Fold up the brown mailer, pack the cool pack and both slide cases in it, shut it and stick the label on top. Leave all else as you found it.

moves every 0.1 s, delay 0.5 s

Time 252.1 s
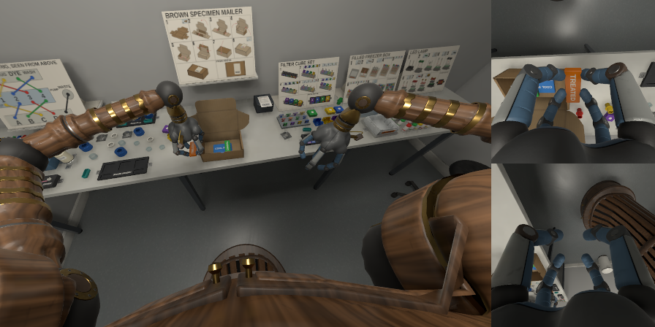C556 R567640349478597491442480421060t500460679i540500679m500540679r460500679e662557287 L437651374500600499441499419044t500532677i532499676m502468676r469501676e354583306 E492556

R483499521e486503526 L508518521e520505511
R484499522e485502526 L502521517
R483499522e484502526 L498528513
R483500521 L498535509
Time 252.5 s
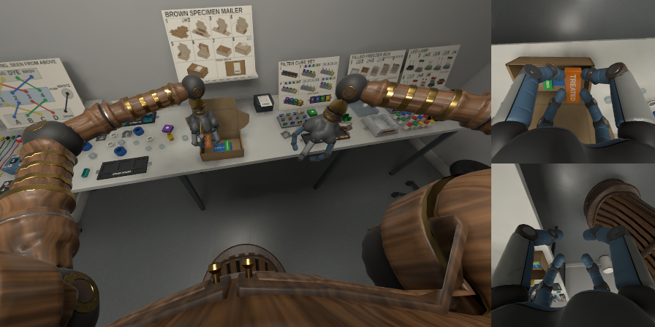C556 R560638359478597491443480421060t500460679i540500679m500540679r460500679e657556299 L452654389500600499441499419044t500532677i532499676m502468676r469501676e370583322 E492556

R484499522 L497534506
R484500522 L498531503
R484499522501499500500e481501524 L499524500
R484499522 L499517499t501495498i494504498m496505499r504496499
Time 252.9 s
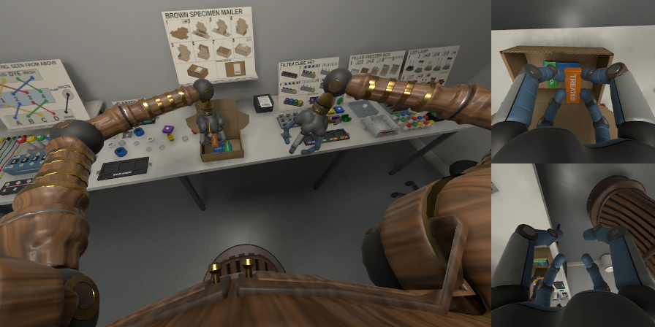C556 R553640369477597491443479421060t500460679i540500679m500540679r460500679e651558310 L456664398500600499442499418044t500532677i532499676m502468676r469501676e379586327 E492556

R483499522 L499509499t500498499i498502499m498502499r502498499
R483499522 L499504498t500501500i501500500m500499500r499500500
R484499522e481503520 Lt500502500r499499500
R484499522e479502520 Lt500502500i502501500m499498500r498499500
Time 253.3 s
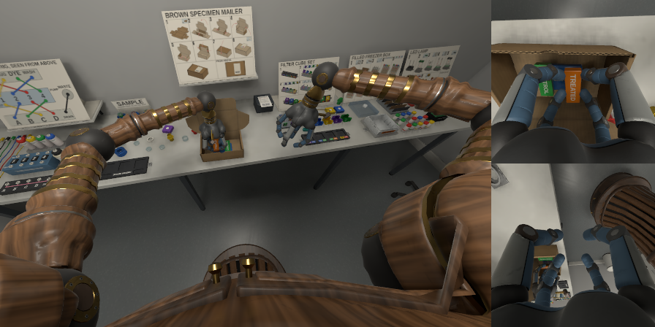C556 R546640379477597491443479421060t500460679i540500679m500540679r460500679e644560320 L456679401500600499442499418044t500532677i532499676m502468676r469501676e383594327 E492556

R484500522e478503520 Lt500503500i503502500m499497500r497499500e502500502
R483500521e477505520 L499497499t500504500i504502500m499496500r496499500
R483498522e477502519 L500485499i505501500m499496500r496499500e501490503
R484499521e476504519 L500474497t500503501i504501501m499497501r497499501
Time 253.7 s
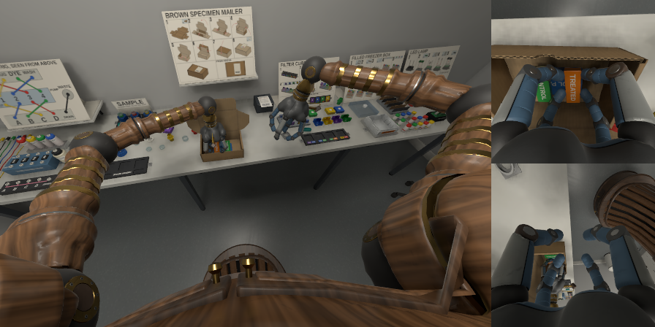C556 R539640390478597491444479420060t500460679i540500679m500540679r460500679e637561329 L456683401500600500442500418046t500533677i533497676m502468676r468502676e383597326 E492556

R484498522501499501500e476502518 L500461496t500503501i504501502m499496502r496499502
R485500520e478506516 L500461494t500503501i504501502m499496502r496499502
R490499512 L500473496t500503501m499496502r496500502
L499491498i502500501r497500501
